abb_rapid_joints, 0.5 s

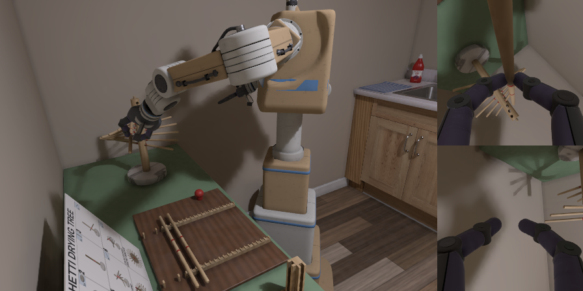R joints -33 12 -5 140 0 -42 -74, 358 -255 285, 89 11 -44, -7 99 11, 19, tips 0 -18 146, 0 17 147. L joints 40 92 -56 117 -24 -4 -52, 442 412 352, 71 -32 -62, 70 42 58, 4, tips 0 11 146, 0 -10 147. Torso joints 683. Base. Camera -72 1108 654, 29 -87 -39, -95 -30 -5
T_ROB_R: MoveAbsJ [-33.1,12.3,-4.9,140.4,0.0,-42.4,-74.4], vmax, fine, tool0;
T_ROB_R: g_MoveTo 18.8;
T_ROB_R: Set_thumb [0.0,-18.0,146.3];
T_ROB_R: Set_index [0.0,17.4,146.8];
T_ROB_L: MoveAbsJ [40.4,92.0,-56.1,117.1,-23.6,-4.2,-52.1], vmax, fine, tool0;
T_ROB_L: g_MoveTo 4.0;
T_ROB_L: Set_thumb [0.0,10.8,145.8];
T_ROB_L: Set_index [0.0,-9.8,146.9];
Set_torso [683.0];
Set_base [0.0,0.0,0.0];

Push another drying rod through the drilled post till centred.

T_ROB_R: MoveAbsJ [-33.3,12.3,-4.9,140.5,0.0,-42.3,-74.4], vmax, fine, tool0;
T_ROB_R: g_MoveTo 19.1;
T_ROB_R: Set_index [0.0,18.2,146.9];
T_ROB_L: MoveAbsJ [46.3,68.2,-52.8,106.0,-34.5,-11.7,-60.3], vmax, fine, tool0;
T_ROB_L: g_MoveTo 0.0;
T_ROB_L: Set_thumb [0.0,-0.8,140.3];
T_ROB_L: Set_index [0.0,7.9,138.2];
